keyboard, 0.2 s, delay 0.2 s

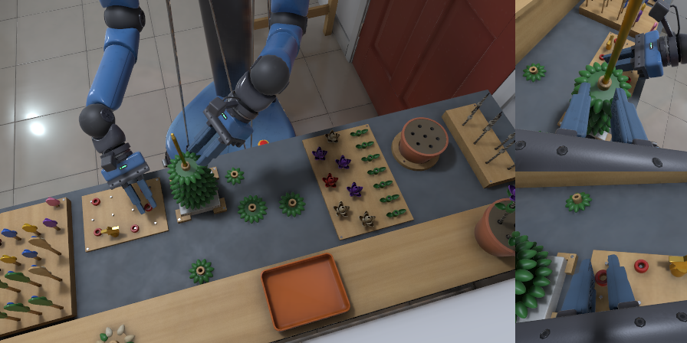R -280 828 314, 41 60 -68, -86 0 -52, 19. L -137 694 379, -67 60 -43, -54 0 84, 28. Base. Camera 883, -2 90 44, 100 2 0

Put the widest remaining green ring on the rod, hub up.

R> d10 r41 w10 q3 x19 L> d26 f29 s19
